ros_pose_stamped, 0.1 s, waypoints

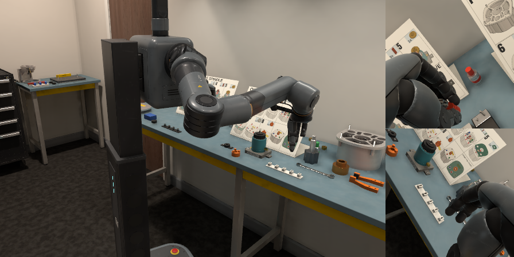R 392 -386 1039, 0 0 -100, 72 70 0, 71, tips 17 3 124, 27 90 125, 6 90 124, -13 40 66. L 468 342 1007, 12 3 -99, -93 -35 -12, 6, tips 17 -35 123, 24 -56 124, 6 -59 125, -14 -42 56. Base. Camera -371 -1119 1443, 42 84 -34, 90 -44 1
right_pose: {position: {x: 0.3918, y: -0.3858, z: 1.0386}, orientation: {x: 0.389, y: 0.921, z: 0.002, w: 0.001}}
right_gripper: {position: 0.0706}
right_thumb: {thumb_x: 0.0167, thumb_y: 0.0031, thumb_z: 0.1236}
right_index: {index_x: 0.0275, index_y: 0.0899, index_z: 0.1249}
right_middle: {middle_x: 0.0056, middle_y: 0.0905, middle_z: 0.1244}
right_ring: {ring_x: -0.0131, ring_y: 0.0403, ring_z: 0.0663}
left_pose: {position: {x: 0.4682, y: 0.3418, z: 1.0069}, orientation: {x: -0.822, y: 0.567, z: -0.043, w: 0.046}}
left_gripper: {position: 0.0063}
left_thumb: {thumb_x: 0.0166, thumb_y: -0.0348, thumb_z: 0.1229}
left_index: {index_x: 0.0243, index_y: -0.0564, index_z: 0.1244}
left_middle: {middle_x: 0.0056, middle_y: -0.0589, middle_z: 0.1249}
left_ring: {ring_x: -0.0135, ring_y: -0.0425, ring_z: 0.0562}
base: {forward: 0.0000, left: 0.0000, turn_left: 0.000}

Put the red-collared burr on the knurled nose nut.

right_pose: {position: {x: 0.3915, y: -0.3857, z: 1.0386}, orientation: {x: 0.389, y: 0.921, z: 0.002, w: 0.001}}
right_gripper: {position: 0.0707}
right_thumb: {thumb_x: 0.0166, thumb_y: 0.0026, thumb_z: 0.1236}
right_index: {index_x: 0.0274, index_y: 0.0898, index_z: 0.1249}
right_middle: {middle_x: 0.0056, middle_y: 0.0903, middle_z: 0.1244}
right_ring: {ring_x: -0.0134, ring_y: 0.0404, ring_z: 0.0652}
left_pose: {position: {x: 0.4744, y: 0.3103, z: 1.0071}, orientation: {x: -0.839, y: 0.540, z: -0.040, w: 0.048}}
left_gripper: {position: 0.0000}
left_thumb: {thumb_x: 0.0217, thumb_y: -0.0696, thumb_z: 0.1053}
left_index: {index_x: 0.0225, index_y: -0.0393, index_z: 0.1168}
left_middle: {middle_x: 0.0056, middle_y: -0.0390, middle_z: 0.1130}
left_ring: {ring_x: -0.0134, ring_y: -0.0423, ring_z: 0.0562}
